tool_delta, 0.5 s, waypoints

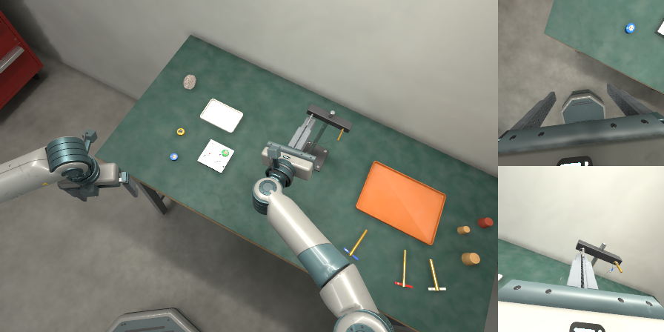R 219 764 439, 49 17 86, 86 -26 -44, 2. L -331 897 268, 0 100 0, 99 0 11, 128. Camera 1002, 6 92 38, 100 -7 0

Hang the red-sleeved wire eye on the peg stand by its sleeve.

R500501500500500500542 L500500500500500500500
